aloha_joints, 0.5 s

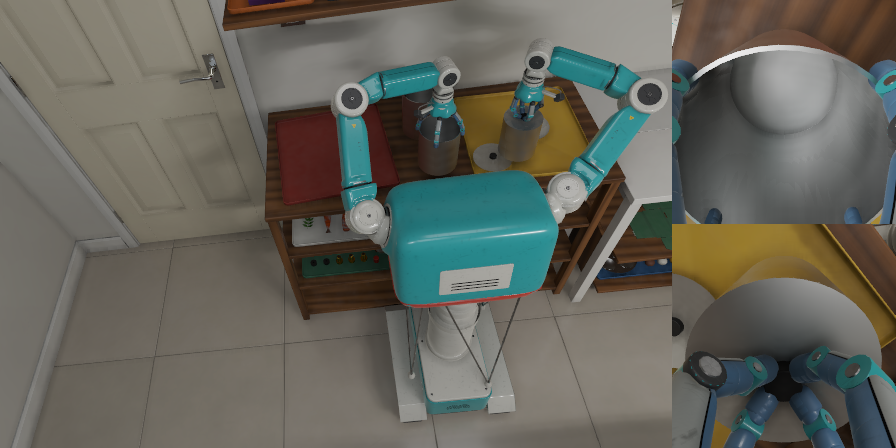R joints 120 78 -77 111 122 -101 -27, 395 -257 191, 0 -1 -100, 1 100 -1, 14, tips 0 -14 122, 14 0 122, 0 14 122, -14 0 122. L joints 134 36 -88 90 129 -86 -32, 398 2 171, -1 1 -100, 34 94 0, 124, tips 0 68 124, 69 0 124, 0 -69 123, -68 0 124. Torso joints 252. Base. Camera -740 289 1267, 60 5 -80, -6 -99 -11
[2.337, 0.625, -1.541, 1.567, 2.247, -1.505, -0.553, 0.99, 0.000, 0.068, 0.124, 0.069, 0.000, 0.124, 0.000, -0.069, 0.123, -0.068, 0.000, 0.124, 2.095, 1.360, -1.341, 1.944, 2.137, -1.760, -0.475, 0.11, 0.000, -0.014, 0.122, 0.014, 0.000, 0.122, 0.000, 0.014, 0.122, -0.014, 0.000, 0.122, 0.252, 0.000, 0.000, 0.000]

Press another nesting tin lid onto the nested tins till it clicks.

[2.317, 0.534, -1.552, 1.525, 2.222, -1.459, -0.525, 0.87, 0.000, 0.029, 0.126, 0.006, 0.009, 0.119, -0.002, -0.015, 0.123, -0.006, 0.009, 0.118, 2.098, 1.360, -1.339, 1.940, 2.140, -1.764, -0.476, 0.00, 0.001, 0.015, 0.099, -0.025, -0.001, 0.085, 0.003, -0.026, 0.083, 0.023, -0.001, 0.090, 0.252, 0.000, 0.000, 0.000]
